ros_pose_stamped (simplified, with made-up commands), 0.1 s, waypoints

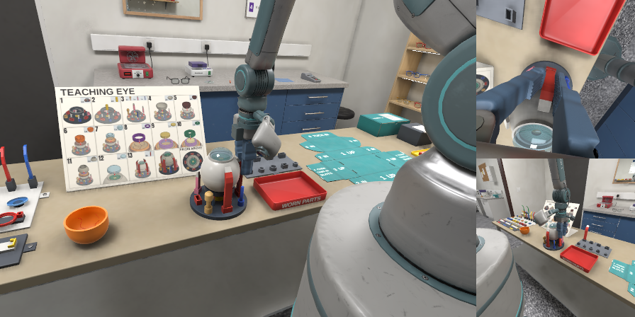R 514 16 102, 0 -1 -100, -100 1 0, 19. Base. Camera -77 342 481, 79 -40 -46, -41 -91 8
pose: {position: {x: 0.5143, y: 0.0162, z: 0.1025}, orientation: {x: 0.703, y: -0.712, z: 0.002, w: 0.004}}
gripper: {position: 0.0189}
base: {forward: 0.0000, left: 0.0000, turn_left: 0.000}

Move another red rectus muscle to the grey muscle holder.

pose: {position: {x: 0.5155, y: 0.0153, z: 0.1323}, orientation: {x: 0.703, y: -0.711, z: 0.003, w: 0.003}}
gripper: {position: 0.0092}
base: {forward: 0.0010, left: -0.0007, turn_left: 0.000}
